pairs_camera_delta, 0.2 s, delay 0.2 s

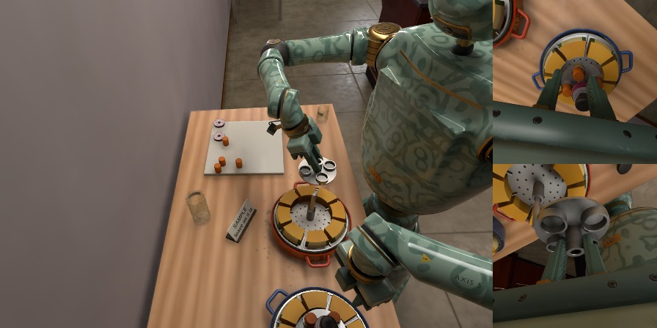R 197 -4 832, 51 68 53, 33 -73 60, 23. L 216 258 610, 7 66 75, 32 69 -64, 36. Base. Camera 867, -7 -66 -75

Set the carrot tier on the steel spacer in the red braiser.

R: position x=-13 y=+47 z=-38 rotation rx=-0.1 ry=+5.0 rz=+6.3 grip=-10 | L: position x=+0 y=+0 z=+0 rotation rx=+0.1 ry=+0.0 rz=+0.0 | base forward=+0 left=+0 turn_left=+0.0
